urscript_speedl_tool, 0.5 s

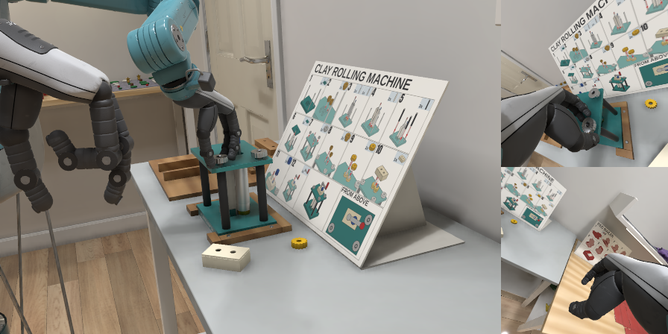R -147 130 396, 0 100 0, 100 0 7, 24, tips 15 19 125, 15 74 125, 6 43 74. L -72 243 873, 0 100 0, -53 0 -85, 34, tips 15 -23 124, 24 -71 126, 6 -71 125. Base. Camera 393, -2 29 96, 100 8 0

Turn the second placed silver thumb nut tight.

speedl(in_tool([0.000, 0.000, 0.000, 0.00, 0.00, 0.00]), a=5) # right
rq_move(189) # right
set_thumb([0.000, 0.000, 0.000]) # right
set_index([0.000, 0.000, 0.000]) # right
set_middle([0.000, 0.000, 0.000]) # right
speedl(in_tool([0.000, 0.000, -0.001, -0.01, 0.00, -0.01]), a=5) # left
rq_move(188) # left
set_thumb([0.000, -0.010, 0.000]) # left
set_index([0.001, 0.013, 0.000]) # left
set_middle([0.000, 0.010, 0.001]) # left
set_base([0.000, 0.000, 0.000])
